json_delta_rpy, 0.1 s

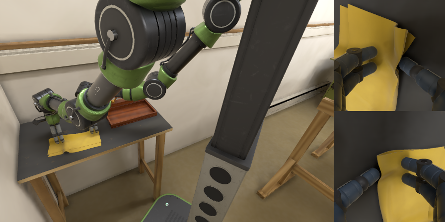R 577 25 842, -27 14 -95, -85 44 31, 28, tips 0 -22 144, 12 24 146, -12 23 146. L 654 170 842, -28 14 -95, 84 -44 -31, 28, tips 0 21 144, 12 -24 147, -12 -24 147. Base. Camera -133 499 1526, 40 -72 -57, -85 -52 7

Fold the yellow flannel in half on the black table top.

{"right": {"position": {"x": 0.3, "y": 0.0, "z": 8.9}, "grip": 0.28, "thumb": {"thumb_x": 0.0, "thumb_y": -1.1, "thumb_z": 0.0}}, "left": {"position": {"x": 0.3, "y": 0.0, "z": 8.9}, "grip": 0.30, "thumb": {"thumb_x": 0.0, "thumb_y": 1.7, "thumb_z": 0.8}}}
